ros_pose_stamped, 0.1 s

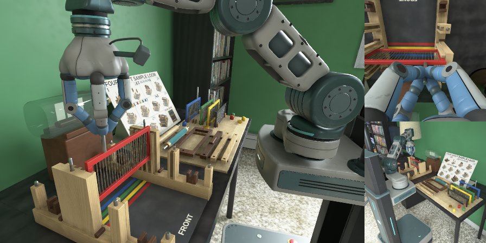R 508 351 244, 2 -2 -100, 81 59 1, 0, tips 0 -9 156, 9 0 157, 0 10 157, -10 0 157. Base. Camera 268 678 388, 22 -92 -33, -97 -25 2
pose: {position: {x: 0.5079, y: 0.3513, z: 0.2444}, orientation: {x: 0.453, y: 0.892, z: -0.002, w: 0.013}}
gripper: {position: 0.0002}
thumb: {thumb_x: 0.0000, thumb_y: -0.0094, thumb_z: 0.1563}
index: {index_x: 0.0090, index_y: 0.0000, index_z: 0.1565}
middle: {middle_x: 0.0000, middle_y: 0.0099, middle_z: 0.1565}
ring: {ring_x: -0.0102, ring_y: 0.0000, ring_z: 0.1568}
base: {forward: 0.0000, left: 0.0000, turn_left: 0.000}

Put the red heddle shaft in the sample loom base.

pose: {position: {x: 0.5083, y: 0.3503, z: 0.2121}, orientation: {x: 0.454, y: 0.891, z: -0.003, w: 0.013}}
gripper: {position: 0.0000}
thumb: {thumb_x: -0.0010, thumb_y: 0.0206, thumb_z: 0.1338}
index: {index_x: -0.0350, index_y: 0.0010, index_z: 0.1125}
middle: {middle_x: -0.0020, middle_y: -0.0351, middle_z: 0.1125}
ring: {ring_x: 0.0358, ring_y: 0.0010, ring_z: 0.1109}
